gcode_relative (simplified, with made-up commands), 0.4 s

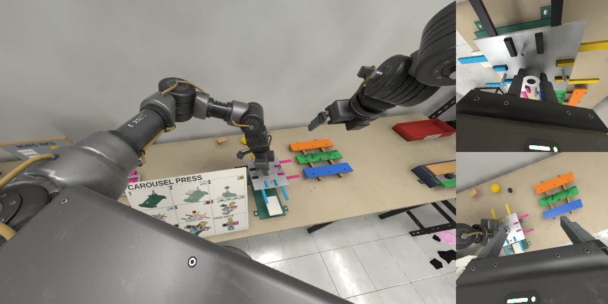R 571 -154 404, 44 10 -89, 37 -93 8, 110. L 520 -12 141, 5 -34 -94, 99 12 1, 31. Base. Head 20 52. Camera 122 26 726, 58 21 -79, 34 -94 0

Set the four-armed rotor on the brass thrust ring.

T2 G91 G1 X0.6 Y-0.2 Z-15.6 A0.1 B0.0 C-0.5 S0.2
